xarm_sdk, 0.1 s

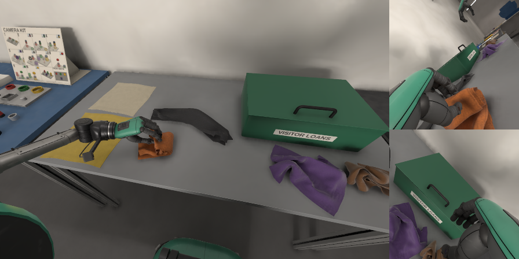R 427 -374 283, 0 0 -100, 98 21 0, 47, tips 15 16 124, 21 78 125, 4 78 125, -13 78 122, -27 80 109. L 443 235 50, 24 -60 -77, -27 72 -64, 7, tips 16 -39 122, 21 -62 126, 4 -60 125, -13 -57 122, -28 -57 110. Base. Head 12 40. Camera 144 17 479, 65 15 -74, 20 -98 -3
right.set_servo_cartesian([426.8, -373.7, 283.2, 179.9, -0.1, 102.4])
right.set_gripper_position(413)
right.move_thumb(14.5, 16.1, 124.5)
right.move_index(21.0, 77.8, 125.4)
right.move_middle(4.2, 77.7, 124.9)
right.move_ring(-13.0, 77.9, 121.9)
right.move_little(-27.4, 79.9, 109.5)
left.set_servo_cartesian([442.5, 235.2, 50.2, -140.1, 0.5, -158.8])
left.set_gripper_position(58)
left.move_thumb(16.5, -39.3, 122.3)
left.move_index(21.4, -61.5, 125.8)
left.move_middle(4.0, -60.2, 125.0)
left.move_ring(-12.8, -56.9, 121.9)
left.move_little(-27.8, -56.9, 109.6)
base.move(0.0, 0.0, 0.0)
head.move(11.5, 40.1)

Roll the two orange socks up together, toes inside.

right.set_servo_cartesian([426.7, -373.7, 283.1, 179.9, 0.0, 102.4])
right.set_gripper_position(414)
right.move_thumb(14.6, 15.9, 124.5)
right.move_middle(4.2, 77.8, 124.9)
right.move_ring(-12.9, 78.0, 121.9)
right.move_little(-27.4, 80.0, 109.5)
left.set_servo_cartesian([440.9, 240.2, 44.6, -136.1, 0.3, -157.8])
left.set_gripper_position(0)
left.move_thumb(17.0, -53.1, 116.9)
left.move_index(20.1, -50.1, 122.1)
left.move_middle(4.2, -55.5, 123.0)
left.move_ring(-12.6, -55.5, 121.4)
left.move_little(-27.7, -57.8, 109.6)
